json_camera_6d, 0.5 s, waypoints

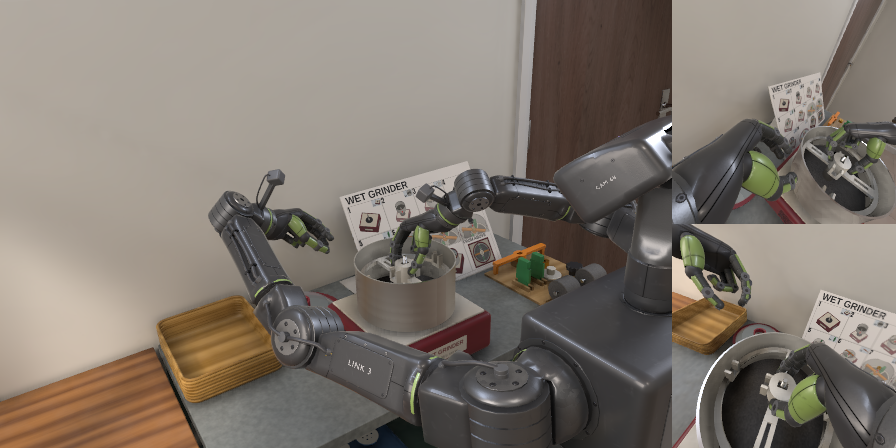R 145 87 1142, -27 94 19, -50 -31 81, 34, tips 16 22 124, 24 70 125, 6 72 125, -10 43 56, -22 41 51. L -24 40 1123, 79 57 21, -4 40 -92, 26, tips 15 -26 124, 24 -67 125, 6 -68 125, -10 -40 66, -21 -39 59. Base. Camera 748, -8 -91 -40
{"right": {"position": [0.145, 0.087, 1.142], "rotation": [-0.825, -0.123, -0.552, -0.498, -0.306, 0.811], "gripper": 0.034, "thumb": [0.016, 0.022, 0.124], "index": [0.024, 0.070, 0.125], "middle": [0.006, 0.072, 0.125], "ring": [-0.010, 0.043, 0.056], "little": [-0.022, 0.041, 0.051]}, "left": {"position": [-0.024, 0.040, 1.123], "rotation": [0.611, -0.716, -0.338, -0.041, 0.397, -0.917], "gripper": 0.026, "thumb": [0.015, -0.026, 0.124], "index": [0.024, -0.067, 0.125], "middle": [0.006, -0.068, 0.125], "ring": [-0.010, -0.040, 0.066], "little": [-0.021, -0.039, 0.059]}, "base": [0.000, 0.000, 0.000]}

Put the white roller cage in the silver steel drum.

{"right": {"position": [0.148, 0.117, 1.156], "rotation": [-0.825, -0.124, -0.552, -0.497, -0.307, 0.812], "gripper": 0.019, "thumb": [0.019, 0.046, 0.117], "index": [0.022, 0.056, 0.121], "middle": [0.006, 0.060, 0.121], "ring": [-0.011, 0.042, 0.056], "little": [-0.022, 0.041, 0.051]}, "left": {"position": [-0.023, 0.040, 1.123], "rotation": [0.611, -0.716, -0.338, -0.041, 0.397, -0.917], "gripper": 0.026, "thumb": [0.015, -0.026, 0.124], "index": [0.024, -0.068, 0.126], "middle": [0.006, -0.068, 0.125], "ring": [-0.010, -0.040, 0.066], "little": [-0.021, -0.039, 0.059]}, "base": [0.000, 0.000, 0.000]}
